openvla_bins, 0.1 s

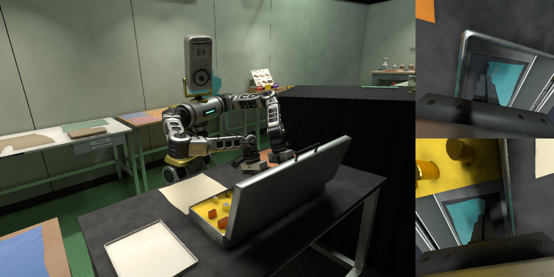R 217 214 1014, 25 97 4, -54 10 83, 2. L 355 175 1109, 25 97 4, 55 -11 -83, 2. Base. Camera 557, -6 -95 -31

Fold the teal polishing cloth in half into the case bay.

127 128 128 128 128 128 42 128 128 128 128 128 128 42 128 128 128
